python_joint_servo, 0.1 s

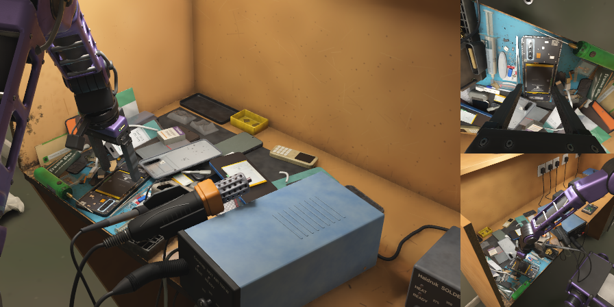R joints -33 46 9 90 -22 32 43, 505 367 823, 24 7 -97, -24 97 1, 62. Torso joints 79. Camera -68 -455 1493, 62 57 -54, 68 -73 1
arm.servo_j([-0.583, 0.802, 0.149, 1.577, -0.385, 0.562, 0.743])
arm.gripper.move(0.062)
torso.move(0.079)

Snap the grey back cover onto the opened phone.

arm.servo_j([-0.763, 0.761, -0.050, 1.643, -0.479, 0.461, 1.011])
